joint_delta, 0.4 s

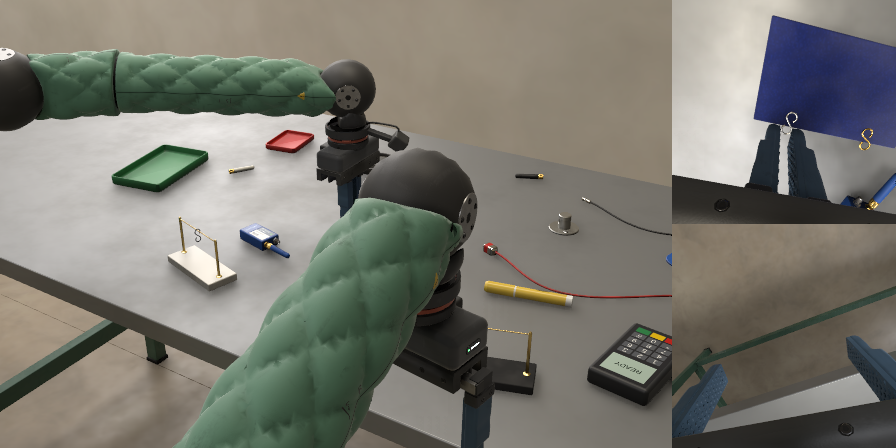R joints -51 81 67 111 90 -106 13, 526 -716 1013, 0 0 -100, 0 100 0, 110. L joints 90 -11 -97 34 -84 86 -37, 982 -230 886, 0 0 -100, -99 -14 0, 9. Torso joints 583. Camera 67 -1068 1506, 64 61 -46, 68 -74 -3

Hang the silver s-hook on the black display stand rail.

L510505504509503508504499
